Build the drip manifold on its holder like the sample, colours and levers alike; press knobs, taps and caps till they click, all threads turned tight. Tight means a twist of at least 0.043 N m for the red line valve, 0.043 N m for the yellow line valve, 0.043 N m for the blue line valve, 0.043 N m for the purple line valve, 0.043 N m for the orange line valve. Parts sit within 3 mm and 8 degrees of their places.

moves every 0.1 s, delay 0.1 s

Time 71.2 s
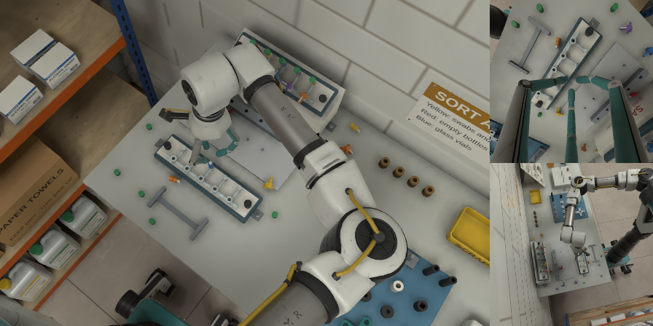C567 R484730348498600501546500589023t500482700i516509699m485509700e544653281

R498519494
R498510498
R499503499500499500500
hold
hold
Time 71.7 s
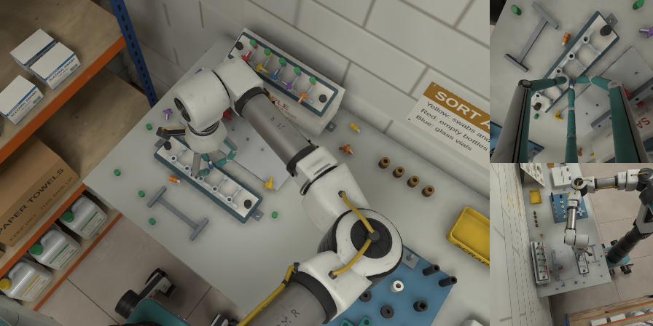C567 R484735346500600500542500591023t500482700i516509699m485509700e544655281

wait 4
R498499500500501499500t500506500i496498500m504497500
R498499501
Rt500506500i496498500m505497500
Rt500503500i496498500m504498500
Rt500505498i495497498m506497498
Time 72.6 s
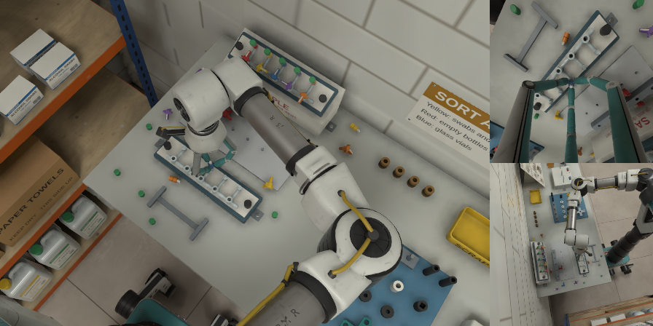C567 R484735346501600500542500591012t500488700i511506699m490506700e543655281

Rt500511495i488493495m513493494
Rt500510496i490494495m511493495
Rt500508497i491495496
Rt500510496i488493495m512492494
Rt500512496i486492494m514491493
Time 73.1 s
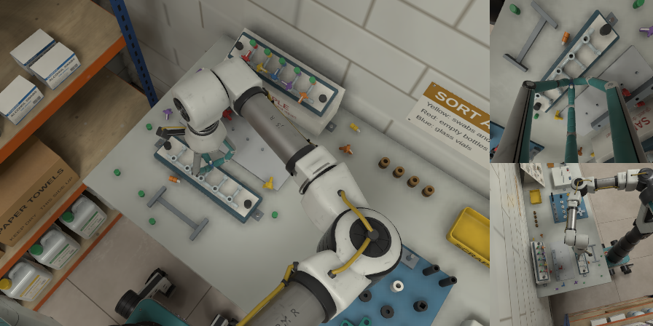C567 R484735346501600500542500591008t500490699i510505698m491505699e543655281

R498499500500512500500t500513496i485492494m516490493
R498499500500532500500t500514495i483491493m517489492
R498499500500550500500
R498499500500561500500
R498499500500565500500t500515494i482490492m518488491
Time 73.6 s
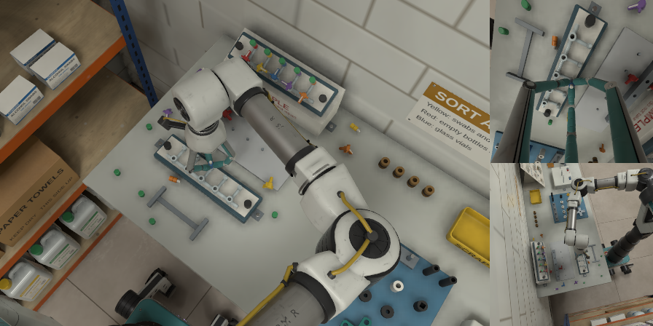C567 R484735346500600500584500555007t500490699i509505698m491505699e543657281

R498499500500567500500t500516494i481489491m520487490
R498499500500567500500
R498499500500567500500
R499499499500567500500
R499499499500567500500
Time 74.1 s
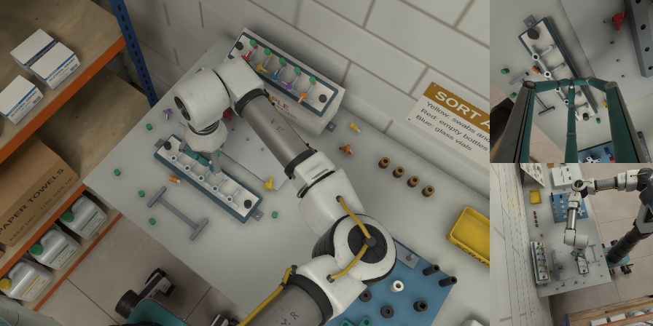C567 R484735346500600500596500472007t500491698i509505698m492505699e543660280

R499499499500567499500
R499499500500567499500
R498499500500567500500
R498499500500567500500
R498499499500567500500
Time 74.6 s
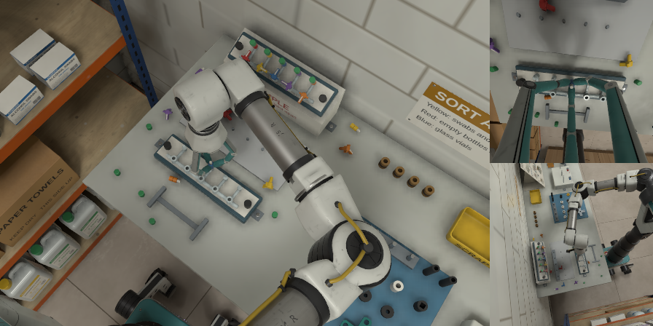C567 R484735346499600500533500406007t500491698i509505698m492505699e542665279

R498499499500567500500
R499499500500566500500
R499499500500566500500
R499499500500567500500
R498499499500567500500
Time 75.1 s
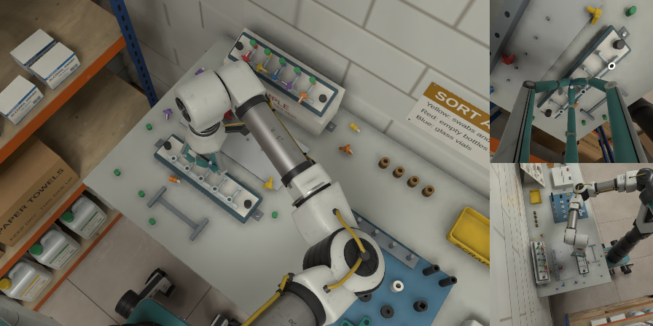C567 R484735346499600501434500424007t500491698i509505698m492505699e541670277

R498499499499567500500
R498499499499567500500
R498499500499567500500
R498499500500567499500
R498499500500567499500i480488490
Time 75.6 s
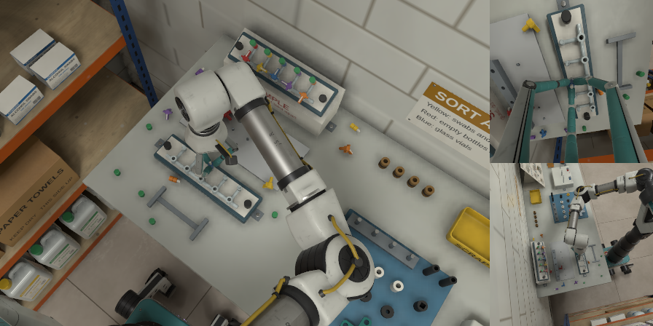C567 R484735346500600500401500510007t500491698i509505698m492505698e538676277

R498499500500567500500
R498499500500555500500
R498499500500535500500
hold
Rt500517494i479489491m521487490
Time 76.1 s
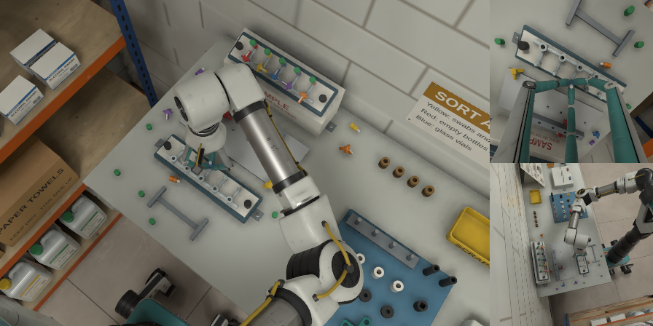C567 R484736346500600500422500563007t500490699i509505698m492505698e535680276

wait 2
Rt500513495i484491493m516490493
Rt500504499i495497498m506497498
Rt500499500i501500500m499500500
Rt500499500i501501500m499501500
Rt500499500i502501500m499501500
Rt500498500i502501500m499501500
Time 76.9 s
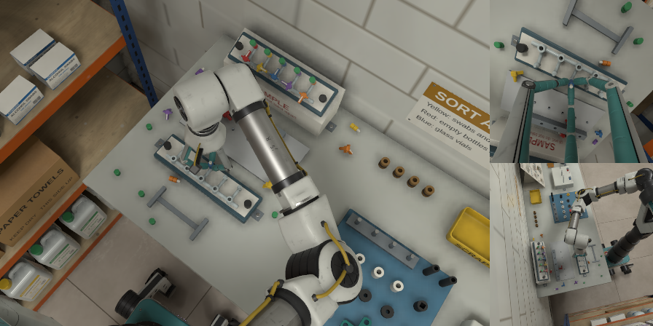C567 R484735346500600500423500564013t500487699i511506698m489506699e535680276

Rt500495500i504502500m496503500
Rt500494500m496503500
Rt500496500i503502501m496502500
hold
Rm499501500
Ri501501500
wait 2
R499499499500478500500
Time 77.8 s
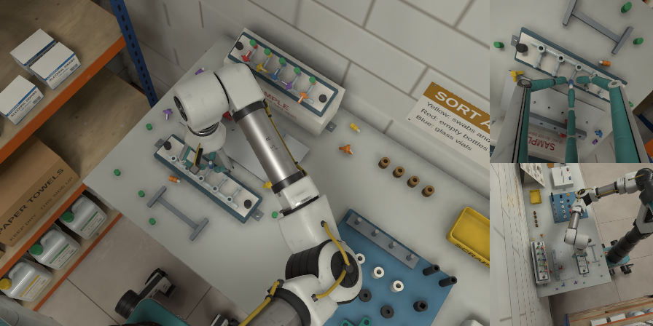C567 R484736346500600500423500564024t500482699i516509699m484509699e535680276

R499499499500455500500
R499499500500437500500
R499499500500431500500
R499499500500429500500
R498499500500429500500
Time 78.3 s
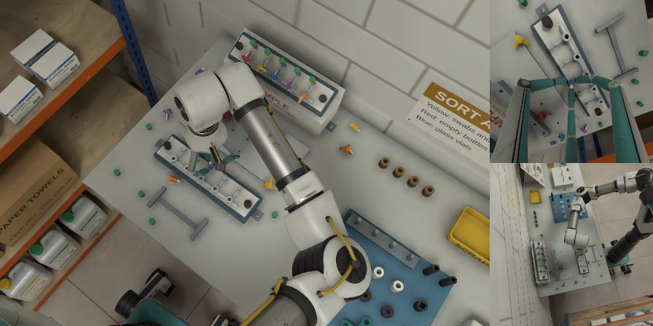C567 R484736346500600500400500490024t500482699i516509699m484509699e538675277

R499499500501429500500
R499499499500429500500
R499499499500428500500
R498499500500428500500
R498499500500428500500
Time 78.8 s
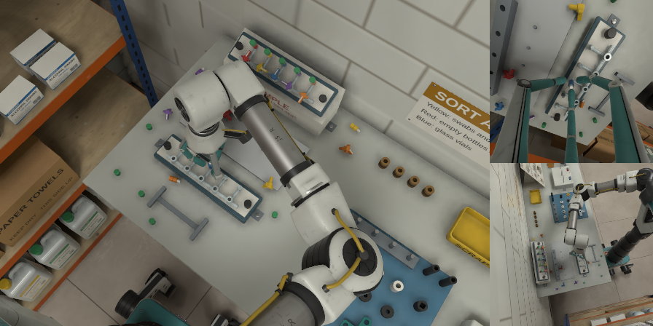C567 R484736346500600500457500410024t500482699i516509699m484509699e541668278

R499499500500429500500
R499499499500429500500
R499499500500429500500
R498499499500428500500
R498498500500428500500
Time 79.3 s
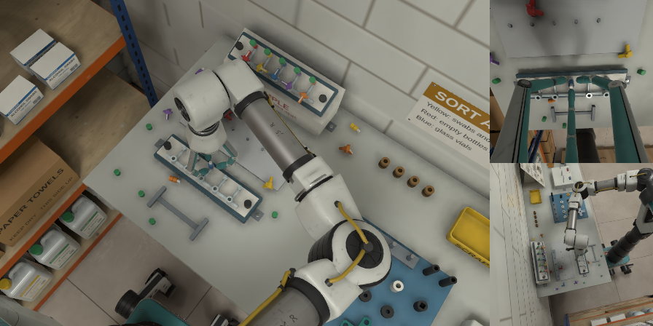C567 R484736346500600500554500416024t500482699i516509699m484509699e542662279

R498499500500428500500
R498499500500429500500
R499499500500429500500
R499499499500429500500e502495500
R499499499500428500500
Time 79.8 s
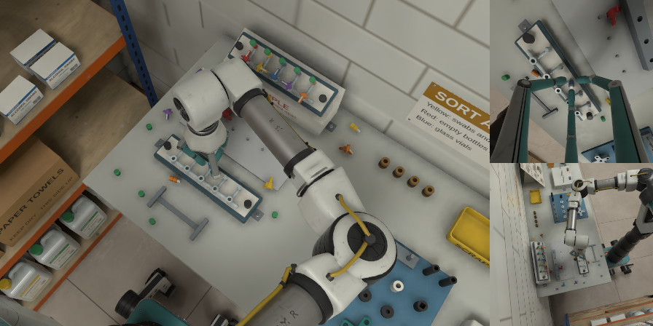C567 R484736346501600500599499512024t500482699i516509699m484509699e543658281

R498499499500428500500
R498499500500428500500
R499499500500429500500
R499498500500429500500
R499499500500429500500
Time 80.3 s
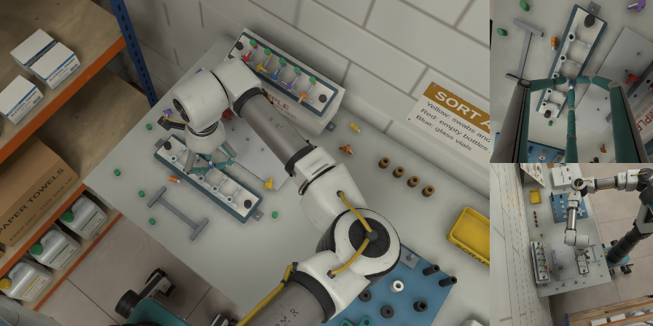C567 R484736346500600500551499586024t500482699i516509699m484509699e543655281

R498499499500428500500
R499499500500432500500
R499499500500451500500
R499499500500473500500
hold
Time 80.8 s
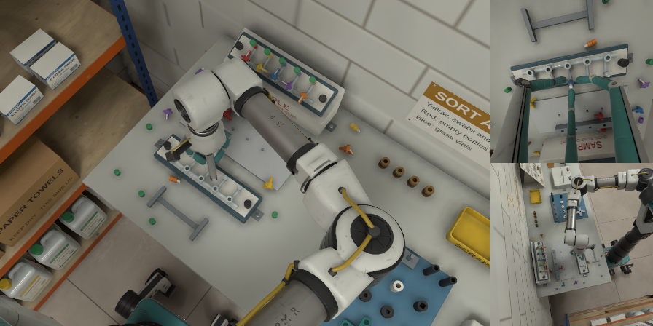C567 R484736346500600501472499596024t500482699i516509699m484509699e544652281

hold
hold
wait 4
R498498499t500504500i496498500m503498500
hold
Rt500504500
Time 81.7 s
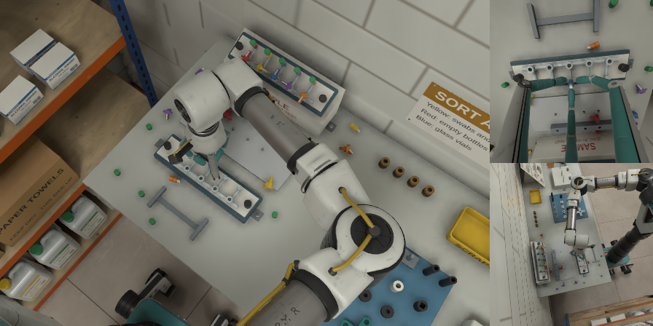C567 R484735346500600501469499595018t500485699i513508699m487508699e544652281

R499498499t500504500i496498500m503498500
Rt500504500i496498500m503498500
Rm503498500
Rt500504499i496497499m504497499
Rt500511496i486492494m514492494
Rt500518492i478487489m522487489
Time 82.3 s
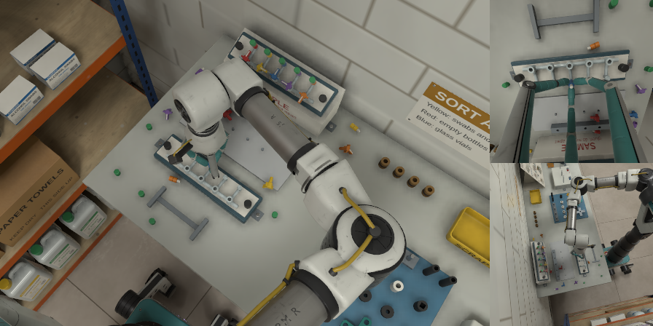C567 R484735346500600501469499595009t500489699i509505699m490506699e544652281

Rt500516493i480488490m520488490
R498499500500512499500t500514494i481489491m518489491
R498499500500532499500t500516494i478488490m521487490
R498499500500552500500t500517494i477487489m522486490
R499498500500563500500t500517493m522486489
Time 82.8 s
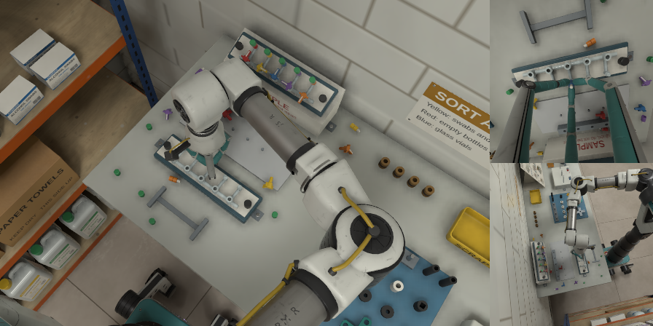C567 R484735346501600500497500600007t500491698i508505699m491506698e544653281

R499498500500567500500
R499498500500568500500
R499499500500568500500
R499499499500568500500
R498498499500568500500
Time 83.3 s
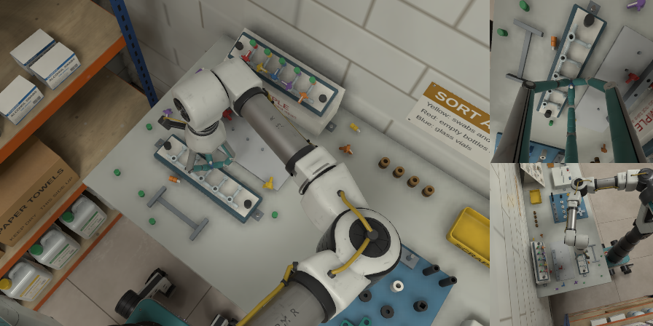C567 R484736346500600500580500560007t500491698i508505699m491505698e543656281

R498498499500568500500
R498498499500569500500
R498499499500569500500
R498498499500569500500
R498498499500568500500
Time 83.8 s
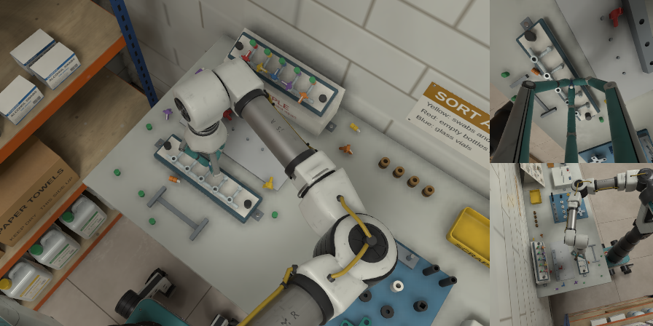C567 R484736346500600500594500466007t500491698i508505699m491506698e543660280

R498498499500568500500i476487488
R498498500500568500500
R498498499500569500500
R498498499500569500500
R498498499500568500500
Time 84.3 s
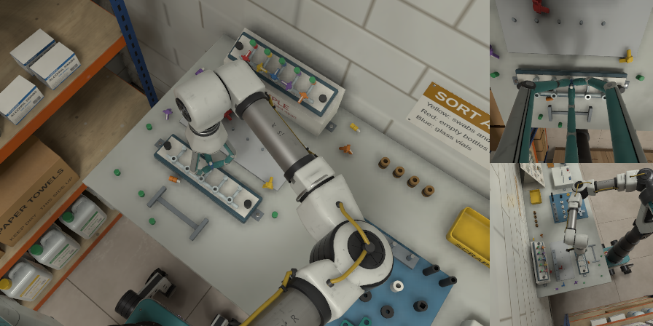C567 R484736346500600500515500401007t500491698i508505698m491505698e542664279

R498498500500568500500
R498498500500568500500
R498498500500569500500e495516497
R497498500500569500500
R498498500500569500500
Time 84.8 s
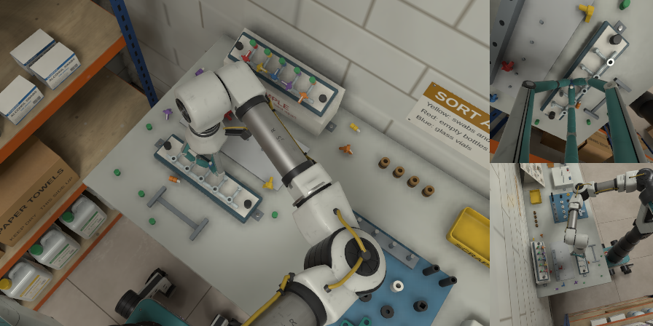C567 R484736346499600501427500432007t500491698i509503698m492507698e541670277

R498498500500568500500
R498498500500568500500i474491488m520483489
R498498499499557500500t500510497i479498492m511486494
R498498498499536500500t500511497i476500492m509484494
R498498498500517500500t500514495i473499490m511481492
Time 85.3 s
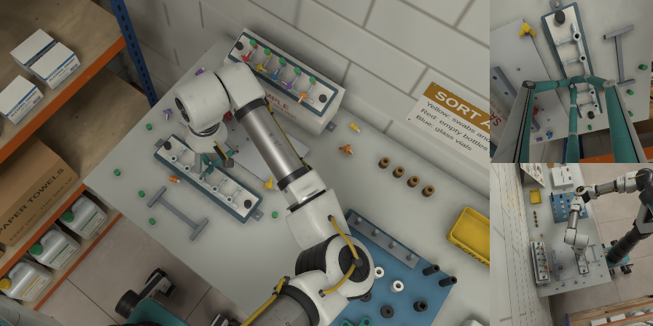C567 R484736346500600500400500501008t500490698i511500698m495508698e538675277

Rt500517494i471498489m513480491
Rt501514495i476501491m510480492
Rt501515494i475501490m511479491
Rt500511496i480500493m510484494
Rt500504499i493500498m504494498
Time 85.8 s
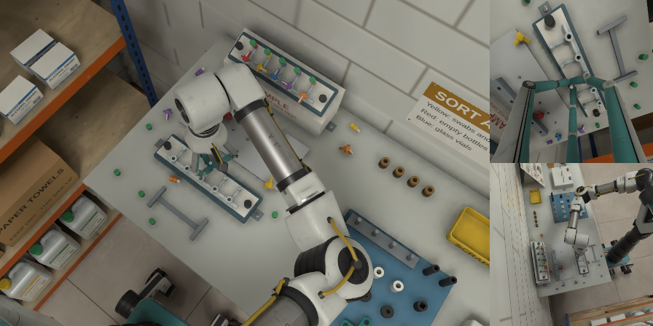C567 R484736346500600501400500506009t500489699i510500698m494509698e538676276

Rt500499500i501500500m500501500
Rt500499500i501501500m499501500
Rt500498500i501501500m498500500
Rt500498500i501502500m498500500
Rt500495500i505505500m495501500
Rt500494500i505506500m494501500
Ri504506501m494500501
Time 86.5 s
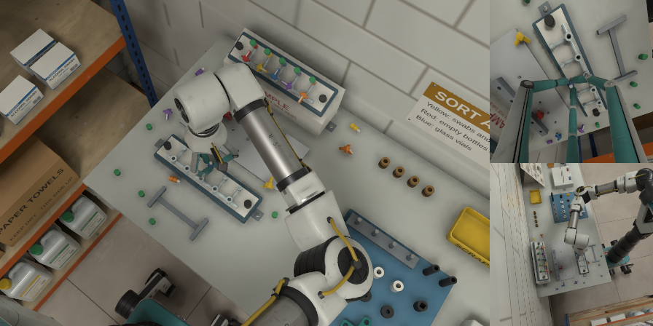C567 R484735346500600501400500506017t500485699i514504699m490510699e538676276

Rt500498501i501504501m496499501
hold
Rm499500500
Rm499500500
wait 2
R499486500t500498500i502501500m498501500
R498475503500499499500e505478508
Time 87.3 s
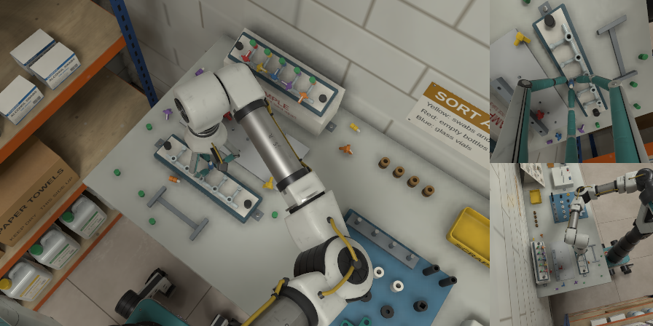C567 R484734346500600501400500506027t500480700i517509700m483510699e538675276

R496473518502493497500i501501500e500471518
R492482536504486495500
R490493552506480493500
R488501561507477492500
R488505564507475491500
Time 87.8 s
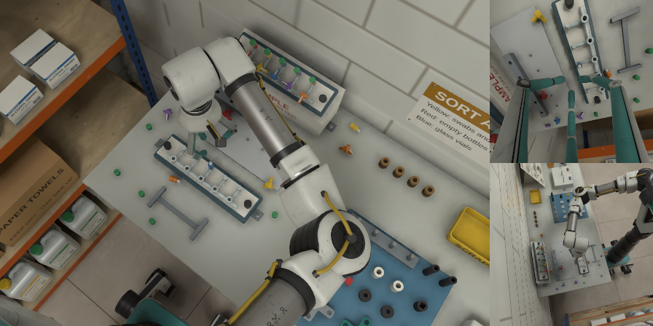C567 R482729361506600507401506487029t500479700i518510700m482511699e533666287

R488506565507475490500
R488507565507474489500
R489507565507475488500
R489508565507475487500
R489508565506475487500
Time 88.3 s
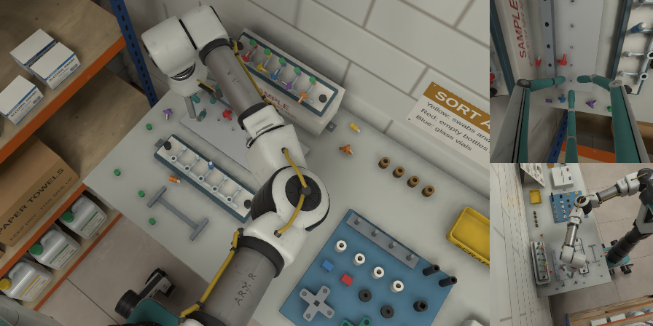C567 R478732392517597520416525451029t500479700i518510700m482511699e516659301

R489512562506476487500
R490514560505478487500
R490519555504479487500
R491520549504482488500
R493516533503487492500
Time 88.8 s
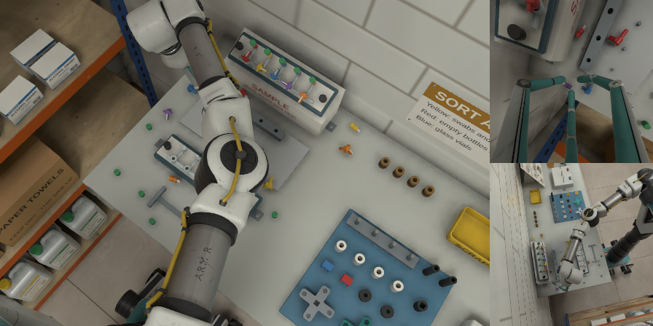C567 R474738414525592530438539432029t500479700i518510700m482511699e492656311

R496509517
hold
R500501500501499499500
hold
hold
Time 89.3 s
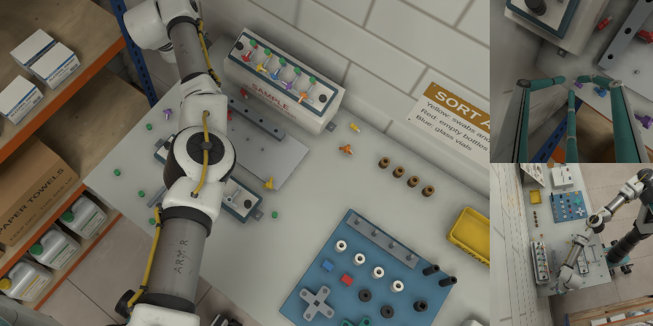C567 R474740419526591533444542429029t500479700i518510700m482511699e486656312

hold
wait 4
R500498498
hold
hold
hold
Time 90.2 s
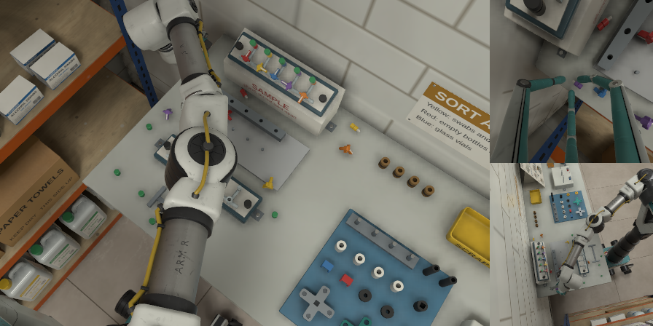C567 R474740419526591533444542429029t500479700i518510700m482511699e486657312

hold
R499505500
R499511501
R498515500
R498514500
R499510499
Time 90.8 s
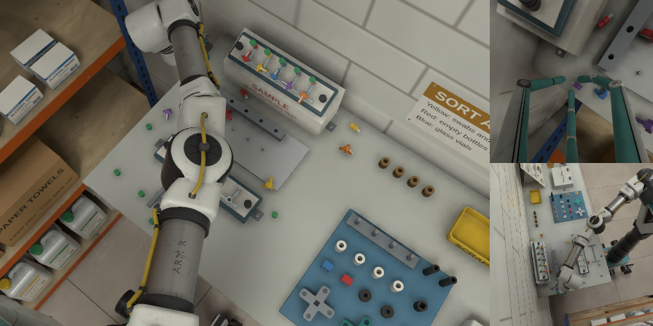C567 R474744419526591533444542429029t500479700i518510700m482511699e483658312

hold
hold
hold
Ri497499501m503499501
hold
hold
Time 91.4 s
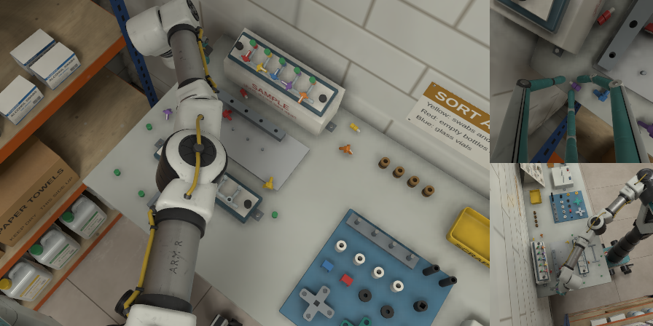C567 R474746419526591533444542429026t500479700i516509700m483509700e482659312

Ri501501501m499501501
Ri503502501m497502501
Rm496502501
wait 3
R499484499
R500467498
R504448495499497500500
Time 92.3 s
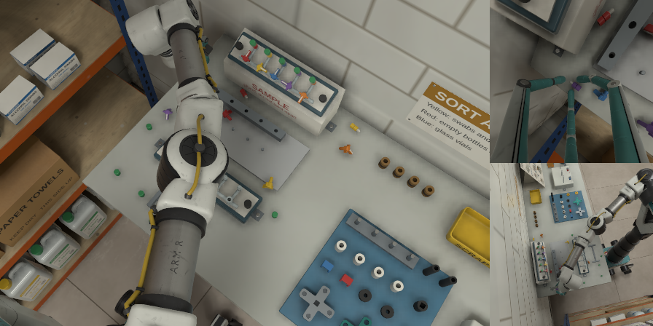C567 R474742419526591533444542429029t500479700i518510701m481510701e484657312

R511441488497492500500
R524452476493482500500
R538469463489472500500
R548485454487464501500
R552493450487460502500
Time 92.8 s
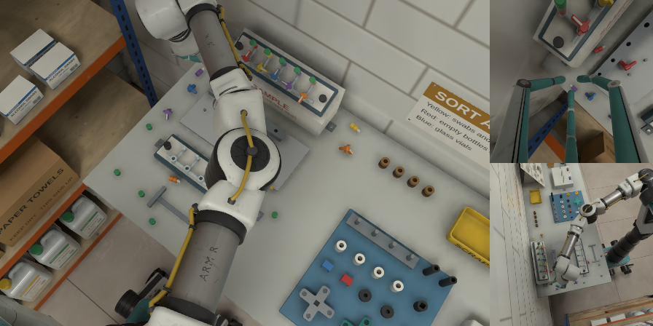C567 R486726408517594529471533410029t500479700i518510701m481510701e509651307

R553497450488459502500
R553498450490458503500
R552498450491458503500
R552498451493458504500
R551498451494458504500
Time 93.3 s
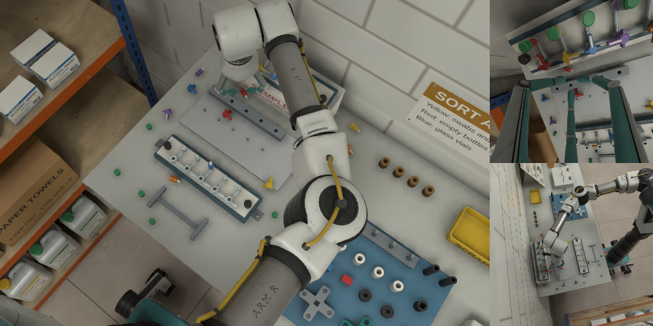C567 R506725389500598522521521405029t500479700i518510701m481510701e536654289

R551499451496458505500
R551499451498458506500
R551499451499458507500
R552499451501458508500
R551501452502458508500
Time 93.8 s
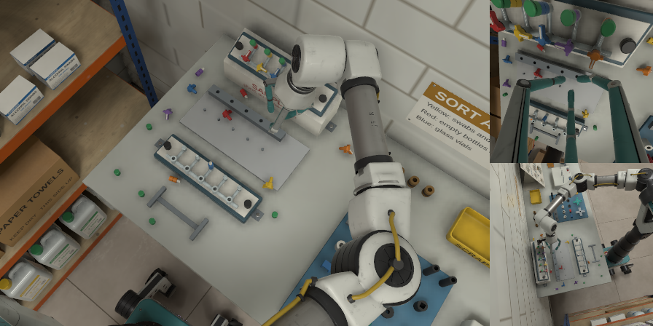C567 R526725369481597513570523432029t500479700i518510701m481510701e551656271

R550506453504459508500
R547513456505461508500
R542522459506465508500
R537529464506469508500
R532534469506474507500
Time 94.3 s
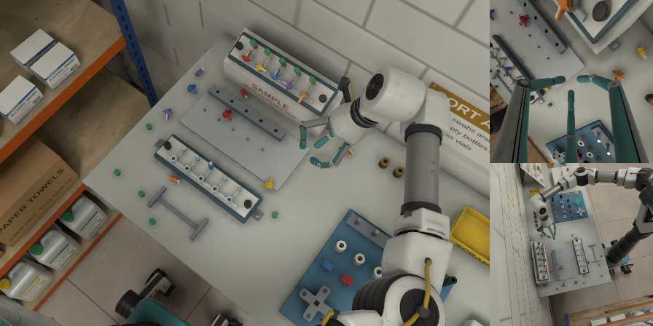C567 R545732350465593505591535478029t500479700i518510701m481510701e556660259

R527536474505479506500
R517534482504486504500
R508529489502492502500
R502519496
hold
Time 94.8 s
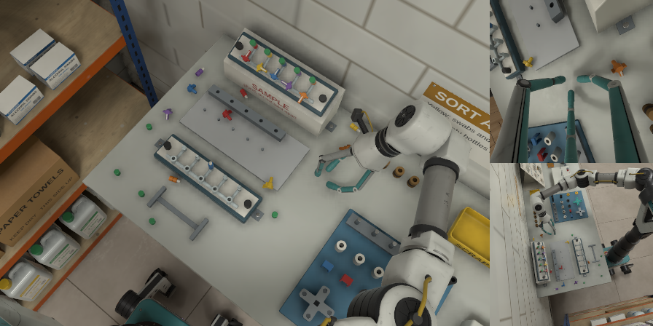C567 R553745343458591501591542498029t500479700i518510701m481510701e555666258

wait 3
Rm501500500
hold
Ri499500500m502499501
hold
Ri498500501
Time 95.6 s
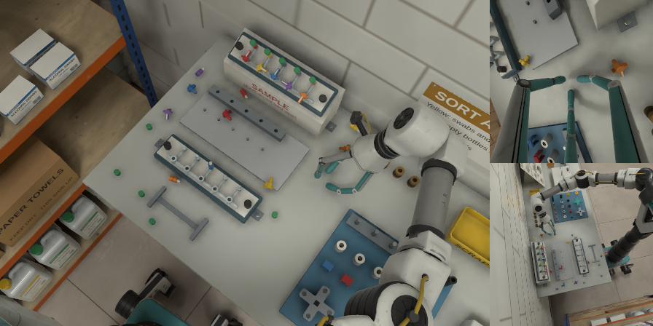C567 R553746343458591501591542498027t500479700i517509701m483509702e555666258

Rm501500500
Rm501500500
R498499499
hold
R495491501500502499500i502501497m498502498
R490478506498505498500i502502497
R480466516497513496500i502501498
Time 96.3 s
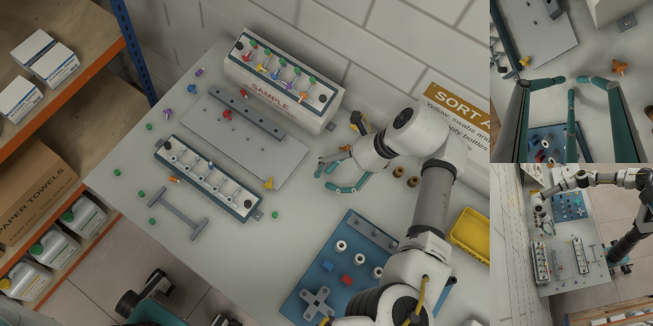C567 R551742345460591502591540495028t500479700i517510699m482510700e555665258

R468461527494522493500
R457465536493531492500
R450473542493536491500
R447482545494539491500
R446490546495540491500
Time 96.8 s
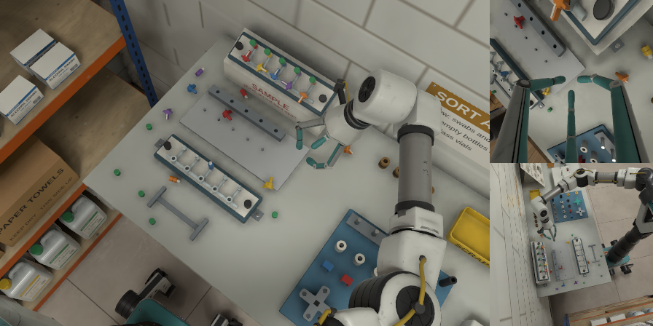C567 R537732358472596508585529456029t500479700i518510699m482510700e554660264

R446494546497541492500
R446497546498542492500
R446497546500542493500e473499539
R445498546501542494500
R446498546503541494500
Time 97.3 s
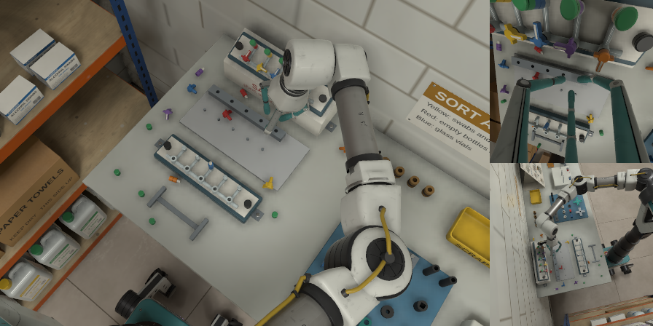C567 R516731378490598516548519415029t500479700i518510699m482510700e544658280

R446498546504541495500
R446498546506541495500
R446499546507542496500
R446499546509542497500
R446499546511541497500
